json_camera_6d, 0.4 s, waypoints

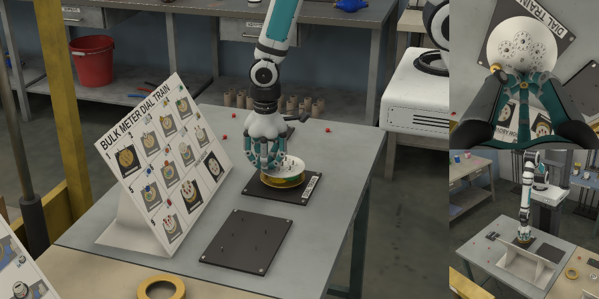R 104 34 1574, 4 88 48, -69 37 -62, 13, tips 0 -15 146, 14 -5 146, 8 12 146, -8 12 146, -14 -4 147. Base. Camera 852, -4 -88 -47
{"arm": {"position": [0.104, 0.034, 1.574], "rotation": [0.723, 0.308, -0.619, -0.690, 0.367, -0.624], "gripper": 0.013, "thumb": [0.000, -0.015, 0.146], "index": [0.014, -0.005, 0.146], "middle": [0.008, 0.012, 0.146], "ring": [-0.008, 0.012, 0.146], "little": [-0.014, -0.004, 0.147]}, "base": [0.000, 0.000, 0.000]}

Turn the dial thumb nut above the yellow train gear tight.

{"arm": {"position": [0.104, 0.034, 1.574], "rotation": [-0.046, 0.472, -0.881, -0.998, 0.014, 0.059], "gripper": 0.000, "thumb": [0.000, -0.007, 0.142], "index": [0.002, -0.001, 0.140], "middle": [0.001, 0.002, 0.139], "ring": [-0.002, 0.002, 0.140], "little": [-0.002, 0.000, 0.140]}, "base": [0.000, 0.000, 0.000]}
